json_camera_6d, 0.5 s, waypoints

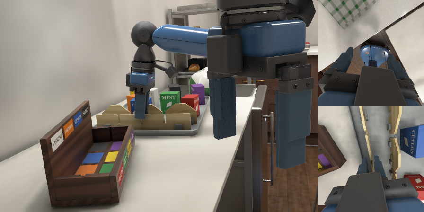R -51 21 929, -6 96 26, 23 -24 94, 20. L 104 36 349, 8 97 23, -42 -17 89, 94. Base. Camera 287, -8 -97 -23
{"right": {"position": [-0.051, 0.021, 0.929], "rotation": [-0.971, -0.114, 0.209, 0.231, -0.241, 0.943], "gripper": 0.020}, "left": {"position": [0.104, 0.036, 0.349], "rotation": [-0.905, 0.166, -0.392, -0.418, -0.174, 0.892], "gripper": 0.094}, "base": [0.000, 0.000, 0.000]}

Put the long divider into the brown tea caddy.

{"right": {"position": [-0.051, 0.030, 0.931], "rotation": [-0.971, -0.113, 0.209, 0.231, -0.242, 0.943], "gripper": 0.000}, "left": {"position": [0.104, 0.036, 0.349], "rotation": [-0.905, 0.166, -0.392, -0.418, -0.174, 0.892], "gripper": 0.094}, "base": [0.000, 0.000, 0.000]}
